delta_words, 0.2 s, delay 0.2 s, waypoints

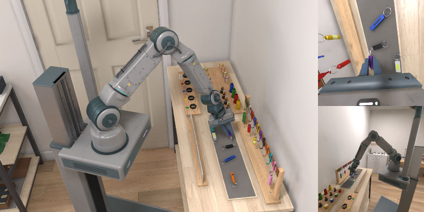R 255 1144 1209, 42 90 -9, -90 43 8, 12. Base. Camera 1218, -5 62 78, 100 7 0

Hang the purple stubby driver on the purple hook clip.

R right 9 up 12 near 30 tipaway 11 cw 14 tipright 11 close 12 B500500500
